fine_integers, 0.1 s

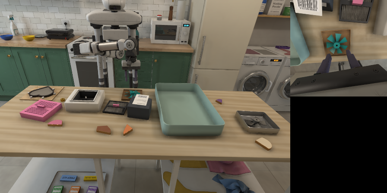R 667 83 122, 0 -1 -100, 0 -100 1, 48. Base. Camera 1665 -7 567, -85 16 -50, 16 99 3
66706,8336,12179,31360,46,-52,4763,0,0,0

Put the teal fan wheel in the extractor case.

66719,8373,11595,31366,42,-50,4763,0,0,0
